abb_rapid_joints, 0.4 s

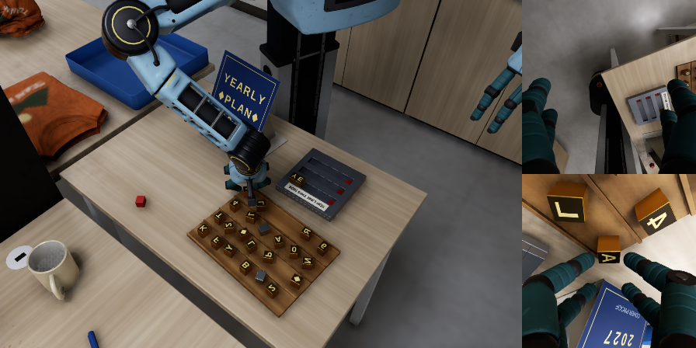R joints 38 85 -88 118 -97 63 -38, 190 -331 46, -40 16 -90, -36 -93 0, 28, tips 19 -22 131, 19 22 131, -19 22 131, -19 -22 131. L joints 93 16 -78 77 -90 103 -29, 511 38 361, 0 0 -100, 0 -100 0, 112, tips 19 66 131, 19 -66 131, -19 -66 131, -19 66 131. Torso joints 746. Base. Camera 811 -626 836, -59 32 -75, 47 88 0
T_ROB_R: MoveAbsJ [38.1,84.9,-88.4,117.9,-97.2,63.0,-38.1], vmax, fine, tool0;
T_ROB_R: g_MoveTo 28.0;
T_ROB_R: Set_thumb [18.6,-21.9,131.2];
T_ROB_R: Set_index [18.6,22.3,131.4];
T_ROB_R: Set_middle [-18.6,21.7,131.1];
T_ROB_R: Set_ring [-18.6,-21.7,130.9];
T_ROB_L: MoveAbsJ [92.7,15.8,-77.8,76.7,-90.5,103.2,-28.9], vmax, fine, tool0;
T_ROB_L: g_MoveTo 111.7;
T_ROB_L: Set_thumb [18.6,66.1,131.0];
T_ROB_L: Set_index [18.6,-66.1,131.0];
T_ROB_L: Set_middle [-18.6,-66.1,131.0];
T_ROB_L: Set_ring [-18.6,66.2,131.0];
Set_torso [746.0];
Set_base [0.0,0.0,0.0];

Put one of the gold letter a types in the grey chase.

T_ROB_R: MoveAbsJ [37.6,84.0,-88.7,116.8,-97.7,62.2,-38.0], vmax, fine, tool0;
T_ROB_R: g_MoveTo 3.8;
T_ROB_R: Set_thumb [18.6,-15.0,131.2];
T_ROB_R: Set_index [18.6,13.1,130.5];
T_ROB_R: Set_middle [-18.6,13.8,130.6];
T_ROB_R: Set_ring [-18.6,-13.8,130.4];
Set_base [0.0,0.1,0.0];
